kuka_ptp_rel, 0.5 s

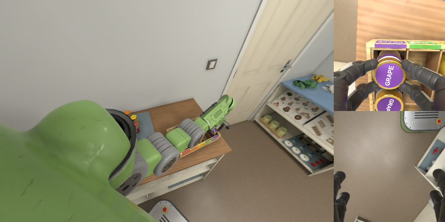R joints 30 -37 92 64 105 165 -16, 380 -371 1065, 0 0 -100, 0 100 0, 126, tips 18 -74 147, 18 74 147, -18 74 147, -18 -74 147. L joints -6 44 16 33 143 113 127, 668 132 959, 0 0 -100, -92 38 0, 32, tips 19 24 146, 18 -24 146, -18 -22 146, -18 22 146. Torso joints 820. Base. Head 42 47. Camera 94 52 1667, 50 46 -73, 67 -74 0

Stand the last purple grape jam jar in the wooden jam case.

R: PTP_REL {A1 -0.06, A2 0.14, A3 -0.03, A4 -0.12, A5 -0.03, A6 0.01, A7 0.04}
L: PTP_REL {A1 0.03, A2 0.34, A3 -0.50, A4 -0.23, A5 0.28, A6 -0.53, A7 0.24}
L: GRIP(40.2)
L: SET_thumb({thumb_x 0.8, thumb_y 20.8, thumb_z 6.4})
L: SET_index({index_x -1.0, index_y -30.4, index_z 10.5})
L: SET_middle({middle_x -1.0, middle_y -28.4, middle_z 9.5})
L: SET_ring({ring_x -1.0, ring_y 26.4, ring_z 9.5})
